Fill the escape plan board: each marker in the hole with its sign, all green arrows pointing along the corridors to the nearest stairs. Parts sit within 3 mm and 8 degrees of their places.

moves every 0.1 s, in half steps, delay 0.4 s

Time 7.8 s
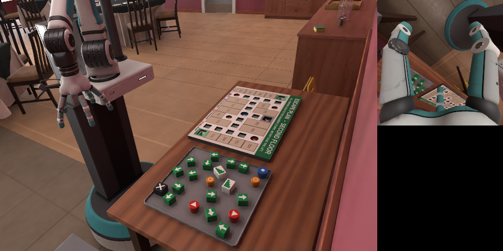C534 R393613451500600500561500579158t500410647i585472647m553573647r447573647l415472647e388498537

hold
B504501500
B513504500
B526508500
B537512500
B545514500
B549515499
B548515499
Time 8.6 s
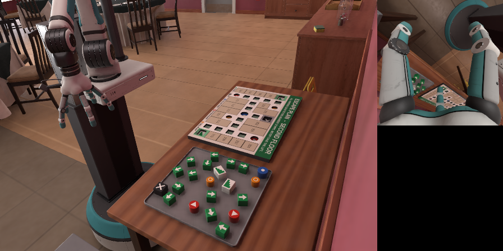C534 R394613450500600500561500579158t500410647i585472647m553573647r447573647l415472647e390498536

B543513500
B534511500
B523507500
B510503500
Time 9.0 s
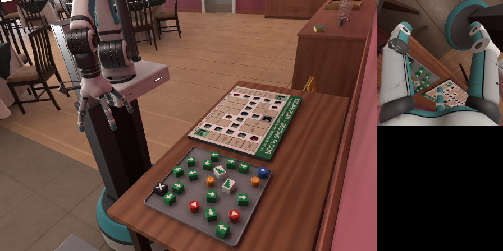C534 R413613443500600500561500579158t500410647i585472647m553573647r447573647l415472647e408498530

R494498501
hold
hold
hold
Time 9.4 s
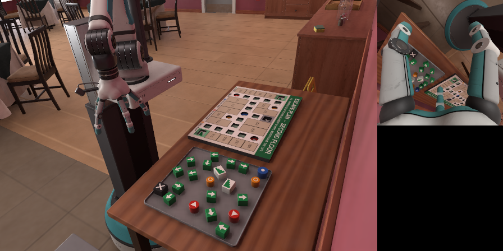C534 R429613437500600500561500579158t500410647i585472647m553573647r447573647l415472647e423498524

hold
hold
hold
hold
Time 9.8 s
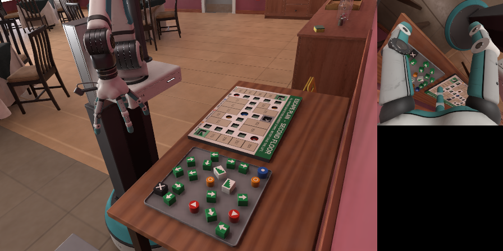C534 R428613437500600500561500579158t500410647i585472647m553573647r447573647l415472647e423498524

R500490500e500492500
R500476500e500476500
R500460500e500462500
R497450499e499456503
R499446498e500456504
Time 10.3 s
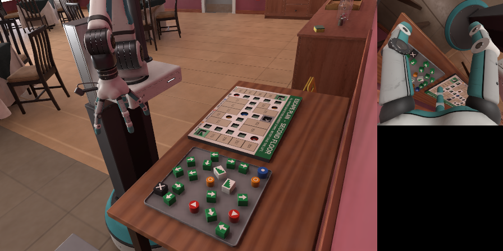C534 R428613437500600500561500579158t500410647i585472647m553573647r447573647l415472647e423498524

R500452500e499458503
R500462500e499458498
R500474500e501460490
hold
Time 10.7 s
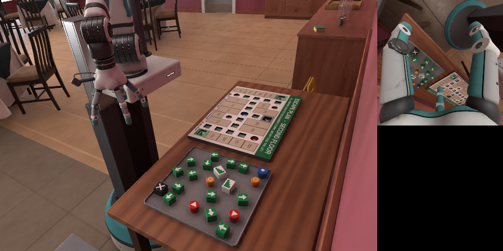C534 R428603437500600500561500579158t500410647i585472647m553573647r447573647l415472647e423491525

hold
hold
hold
hold
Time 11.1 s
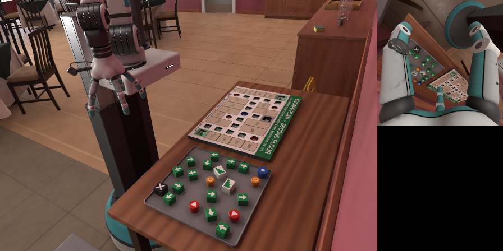C534 R428596437500600500561500579158t500410647i585472647m553573647r447573647l415472647e423482524

Ri501500500l499500500
Ri506498497l494498497
Ri514496493l486496493
Ri517494490l483494490
Ri519494487l481494487
Ri514496490l486496490
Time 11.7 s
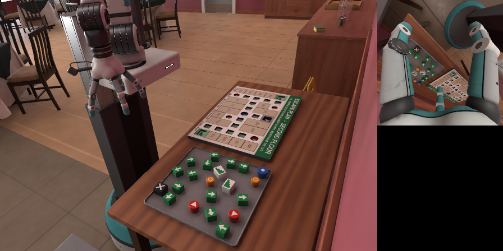C534 R428596437500600500561500579158t500410647i586472647m553573647r447573647l414472647e423481524

Ri510497492l490497492
hold
hold
R502508496t500502500m499498500r501498500
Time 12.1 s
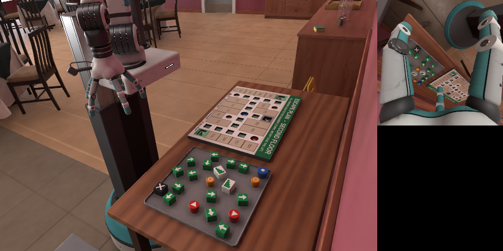C534 R428596437500600500561500579158t500410647i603466637m553573647r447573647l397466637e423481524

R508520490500498500500t500506500m496495500r504495500
R516534481t500509500m495493500r505493500
R522544475500498500500t500510500m494492500r506492500
R526554473500496500500t500509500m494492500r506492500
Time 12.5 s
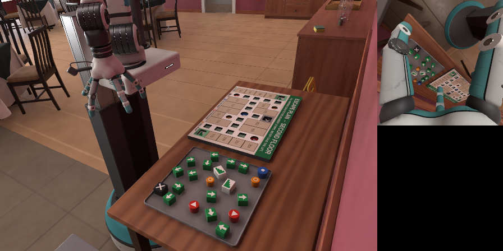C534 R428596437500600500561500579158t500410647i613464629m553573647r447573647l387464629e423481524

R529560471t500507500m494492500r506492500
R531562470499496498500t500506500m494492500r506492500
R531562470497496499500t500505500m494491500r506491500
R528562469497496499500t500506500m494491500r506491500
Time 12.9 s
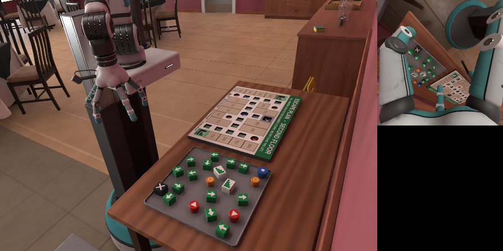C534 R432603434500600500560500580145t500420647i613464629m547565647r453565647l387464629e424481516

R528562469500496500500t500507500m493491500r506491500
R529562471500496500500t500508500m493491500r507491500
R529562471499496498500t500508500m493491500r507491500
R529562471499496498500t500508500m493491500r507491500
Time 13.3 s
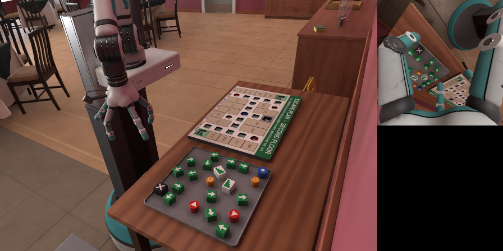C534 R438617427500600500558500582122t500429647i613464629m540555647r460555647l387464629e427483499

R529562471497496499500t500508500m493491500r507491500
R529560471497496499500t500508500m493491500r507491500
R529560471499496498500t500509500m493490500r507490500
R529562471500496500500t500510500m497495500r503495500
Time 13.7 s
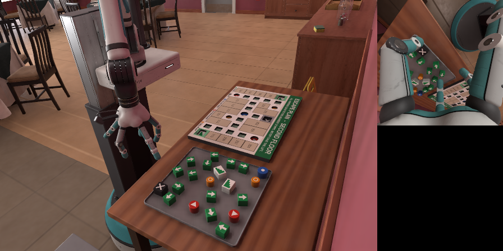C534 R445631420500600501555500583098t500438647i613464629m532544647r468544647l387464629e431489483

R529560471t500511500m497495500r503495500
R525556476497498499500t500511500m498497500r503497500
R519548481497496499500
R512536488t500506500
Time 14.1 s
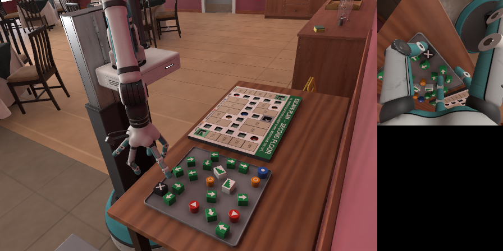C534 R451644414500600501553500585073t500448647i613464629m524533647r476533647l387464629e437498469

R508526493t500503499m498497499r502497499
R503512498499500498500t500506498i498500502m496495498r503495498l502500502
Rt500502500i499500500m500500499r499500500l500499500
Ri500500499m501502500
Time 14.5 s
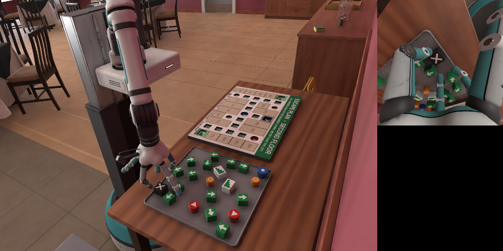C534 R457657408499600500551500586056t500461647i613464629m521528647r480528647l387464629e442508459

Ri501500499r498502501l499500499
R498500501m501501501
hold
R498506501t500504500m499498500r503497500l499500499
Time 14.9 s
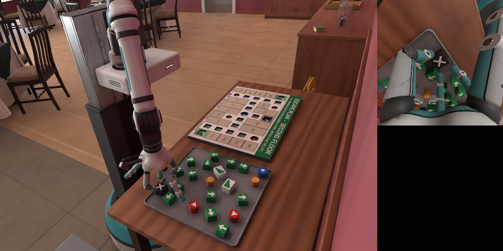C534 R458661407500600500550500586047t500467646i611464630m518525646r482525646l388463630e443510456

R498518501t500506500m497496500r504496500
R498522501m497496500r504496500
R498516501t500506500m497496500r503495500
R500508500t500505500m497496500r503495500
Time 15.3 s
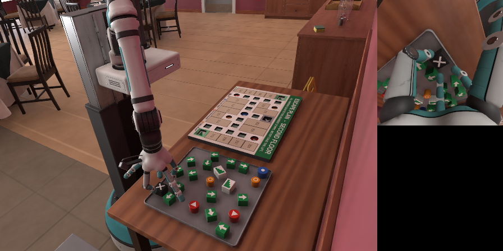C534 R458661407500600500550500586052t500466647i613463629m520528647r480527647l388464630e443510456

R499504503t500503500m497496500r501497500
R499496503t500503499m499498499r501497499
R499484503t500506497i497501502m498496498r503495497l500500499
R499468503t500510495i494502505m497494497r505493496l503501503
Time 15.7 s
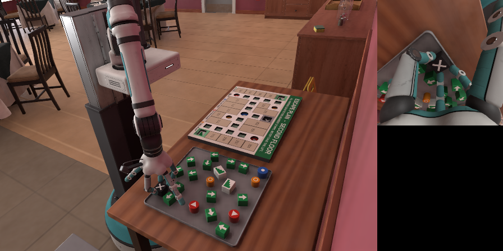C534 R458665407500600500550500586041t500472647i613464629m517524647r484523647l389464631e443513454

R498454501i494502505m496494497l506502505
R498458501i494502505r503493497l506502505
R499478503i494502505l506502504
Ri494502504r503492496l505502504
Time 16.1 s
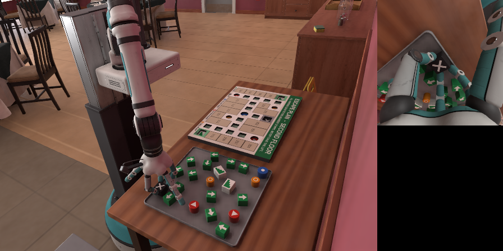C534 R458664407500600500550500586038t500473647i612464630m516522647r485522647l390464632e443513455

Ri494502504m497493497l504501503
Ri493502504l505501503
Ri493502504r503493497l501500501
Ri493502504
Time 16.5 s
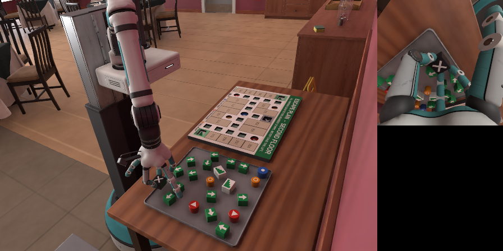C534 R458657407500600500550500586036t500474647i604466636m515522646r486522647l397467638e442508459

R497496502i494502503l501501500
Ri495502503m498494497l501501500
Rl502501501
Rl505501502
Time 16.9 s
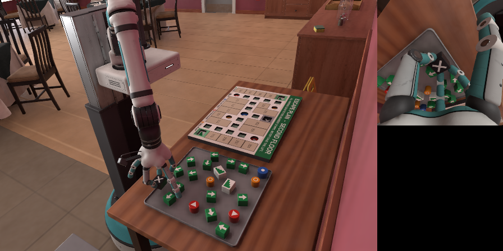C534 R458657407500600500550500586036t500474647i596469641m515522646r486521646l402468641e442508459

hold
R502498503t500511495m497493497r503491497l505501502
R513492513500506500500t500513494m496491496r504490496l504501502
R526488528500512500500r504489495
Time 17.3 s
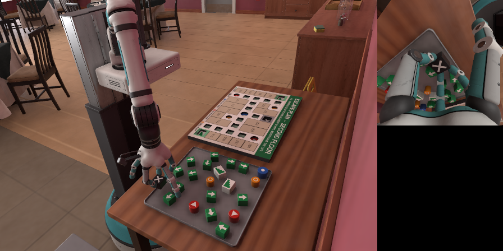C534 R458657407500600500550500586036t500474647i590471645m516522646r486521646l403469641e442508459

R548488545500520500500l502501501
R568492562500528500500m496491496
R583494571500532500500
R590498579500536500500
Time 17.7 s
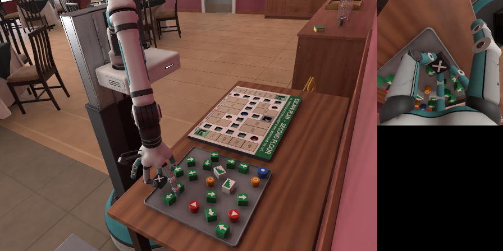C534 R459656408500600500552500586036t500474647i590471645m516522646r486521647l409470644e443507460

R592498582500538500500
R593498584501538497500
R593500584501538497500
R594500581502538499500
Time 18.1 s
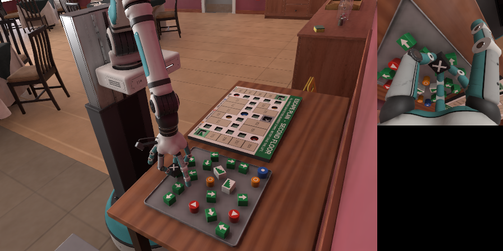C534 R473655420500600500567500574036t500474647i590471645m515521646r486521646l411471645e450504466

R594498581502538499500
R594498581502538499500
R592498582501538497500
R592498582501538497500
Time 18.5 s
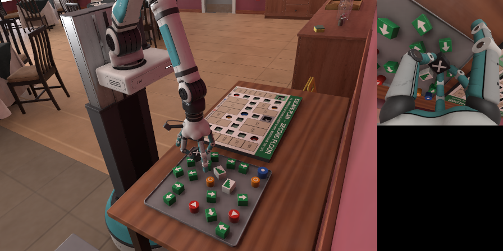C534 R493655438499600499585501552036t500474647i590471645m515521646r486521646l411471645e461503475

R594498581502538499500
R594500581502538499500t500514493m497491496
R592500580502538499500
R592498580501538497500
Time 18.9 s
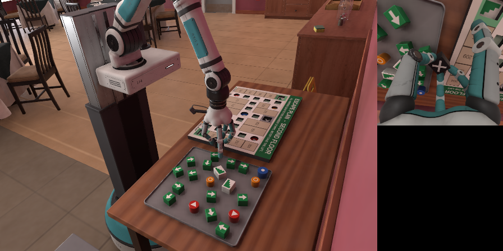C534 R514655455499600499597501526036t500474647i590471645m515521646r486521646l411471645e472504485

R592498580501538497500
R592498580502538499500
R592498580502538499500
R590498579501538497500r503489495
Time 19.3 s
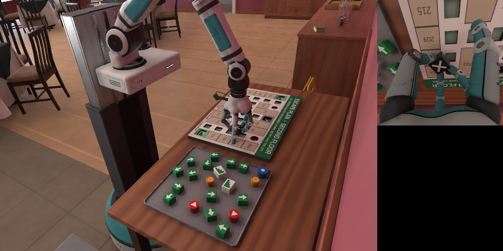C534 R535655473499600499600501498036t500474646i590471645m515521646r486521646l411471645e482508495

R577500570501532497500
R562504556502526499500
R541510536502518499500
R524512521501510497500
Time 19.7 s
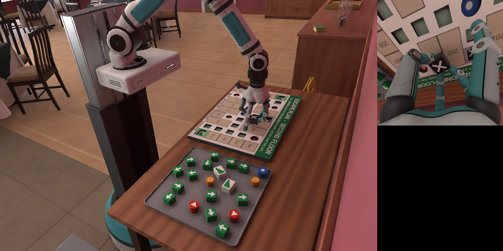C534 R555655490499600500595501469036t500474646i590471645m515521646r486521646l411471645e491514505

R510506508501504497500
hold
R497498499m498490496
hold
